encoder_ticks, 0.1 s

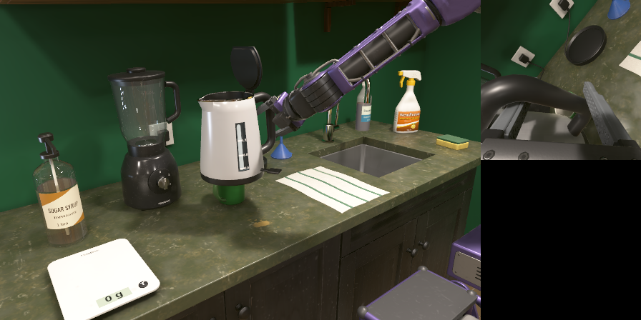R joints -46 17 2 111 -87 45 -10, 533 303 225, 88 -8 -46, -42 -56 -71, 68. Torso joints 78. Camera -208 887 470, 78 -53 -34, -57 -82 -4
1529,2241,2070,3306,1055,2565,1932,68,78

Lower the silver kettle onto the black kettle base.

1581,2245,2042,3291,1039,2506,1943,67,79
